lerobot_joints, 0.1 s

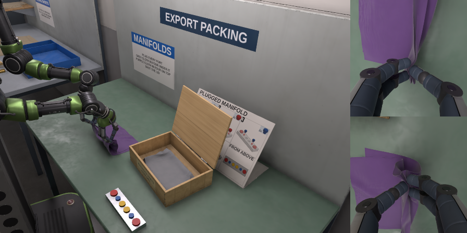R joints -3 -18 100 16 -44 155, 404 -180 85, 0 1 -100, -94 -35 0, 0, tips 0 -9 145, 12 5 146, -12 6 146. L joints -32 -1 86 24 -103 45, 366 4 87, 19 -3 -98, -96 -23 -18, 0, tips 0 9 145, 12 -5 146, -12 -4 147. Torso joints 841. Base. Camera 208 -1238 871, 38 75 -54, 89 -45 1
{"right_j1.pos": -3.5, "right_j2.pos": -17.6, "right_j3.pos": 99.6, "right_j4.pos": 16.0, "right_j5.pos": -44.2, "right_j6.pos": 155.4, "right_grip.pos": 0, "right_thumb_x.pos": 0.0, "right_thumb_y.pos": -8.8, "right_thumb_z.pos": 145.4, "right_index_x.pos": 11.5, "right_index_y.pos": 5.4, "right_index_z.pos": 146.4, "right_middle_x.pos": -11.5, "right_middle_y.pos": 5.8, "right_middle_z.pos": 146.3, "left_j1.pos": -32.0, "left_j2.pos": -1.4, "left_j3.pos": 86.3, "left_j4.pos": 23.8, "left_j5.pos": -103.3, "left_j6.pos": 45.1, "left_grip.pos": 0, "left_thumb_x.pos": 0.0, "left_thumb_y.pos": 9.1, "left_thumb_z.pos": 144.6, "left_index_x.pos": 11.5, "left_index_y.pos": -5.1, "left_index_z.pos": 146.0, "left_middle_x.pos": -11.5, "left_middle_y.pos": -4.4, "left_middle_z.pos": 146.6, "t1.pos": 840.9, "forward.pos": 0.0, "left.pos": 0.0, "turn_left.pos": 0.0}

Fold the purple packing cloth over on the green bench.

{"right_j1.pos": -1.4, "right_j2.pos": -22.7, "right_j3.pos": 97.5, "right_j4.pos": 19.7, "right_j5.pos": -37.9, "right_j6.pos": 150.2, "right_grip.pos": 0, "right_thumb_x.pos": 0.0, "right_thumb_y.pos": 14.3, "right_thumb_z.pos": 132.7, "right_index_x.pos": 11.5, "right_index_y.pos": -11.5, "right_index_z.pos": 137.7, "right_middle_x.pos": -11.5, "right_middle_y.pos": -12.1, "right_middle_z.pos": 137.5, "left_j1.pos": -35.8, "left_j2.pos": -1.7, "left_j3.pos": 80.1, "left_j4.pos": 27.4, "left_j5.pos": -101.5, "left_j6.pos": 47.4, "left_grip.pos": 0, "left_thumb_x.pos": 0.0, "left_thumb_y.pos": -13.7, "left_thumb_z.pos": 132.0, "left_index_x.pos": 11.5, "left_index_y.pos": 12.1, "left_index_z.pos": 137.0, "left_middle_x.pos": -11.5, "left_middle_y.pos": 13.6, "left_middle_z.pos": 136.3, "t1.pos": 840.9, "forward.pos": 0.0, "left.pos": 0.0, "turn_left.pos": 0.0}
